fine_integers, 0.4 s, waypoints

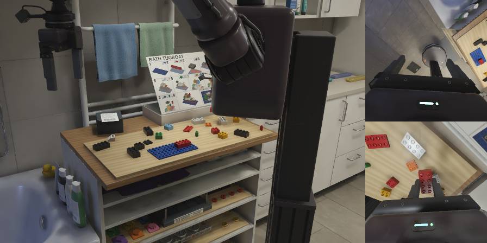R 195 -680 95, 0 -1 -100, -10 -100 1, 30. L 470 209 424, 0 0 -100, 0 -100 0, 110. Base. Camera 29 937 618, 19 -92 -35, -98 -21 1
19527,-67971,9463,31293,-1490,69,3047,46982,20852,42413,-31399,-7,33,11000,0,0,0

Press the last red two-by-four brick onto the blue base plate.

25061,-54145,10341,31147,3946,31,0,47019,20813,42407,-31404,-5,22,11000,0,0,2
